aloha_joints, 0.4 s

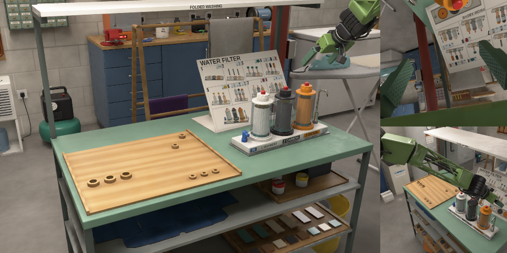R joints 16 28 96 55 24 108, 967 -180 284, 69 14 -71, -19 98 1, 104. Torso joints 546. Base. Camera -344 489 592, 92 -13 -38, -15 -99 0
[0.281, 0.486, 1.682, 0.955, 0.411, 1.888, 1.00, 0.546, 0.000, 0.000, 0.000]

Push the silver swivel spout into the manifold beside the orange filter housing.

[0.244, 0.454, 1.603, 0.521, 0.544, 2.334, 1.00, 0.546, 0.000, 0.000, 0.000]
